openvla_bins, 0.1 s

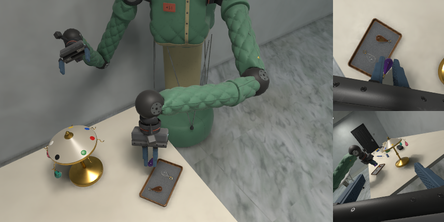R -382 -192 1040, 28 72 -63, -90 42 8, 110. L -53 171 831, -1 92 39, -99 -6 10, 19. Camera 789, -4 -70 -71

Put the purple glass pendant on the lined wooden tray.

128 128 128 128 128 128 255 133 134 127 128 121 121 29
